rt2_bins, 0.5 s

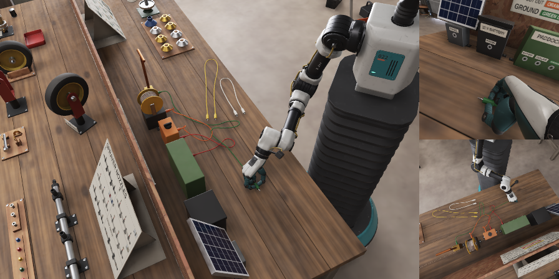R 402 -320 -5, 26 31 -92, 77 -64 0, 1, tips 18 35 105, 19 57 107, 7 44 70, -9 40 62, -21 39 56. Base. Camera 1186 -94 1313, -55 -30 -78, -42 91 -5

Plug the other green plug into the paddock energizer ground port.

0 128 128 143 128 128 128 255 128 128 128 128 128 128 128 128 126 128 128 126 128 128 126 128 128 128
